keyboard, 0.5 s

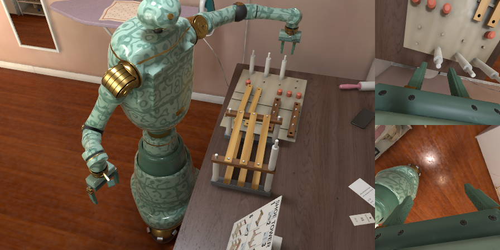R -363 1185 855, 0 100 0, -60 0 -80, 110. L 513 1108 1707, 0 100 0, -96 0 28, 45. Base. Camera 1305, -2 70 72, 100 3 0

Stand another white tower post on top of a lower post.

L> a1 f18 w1
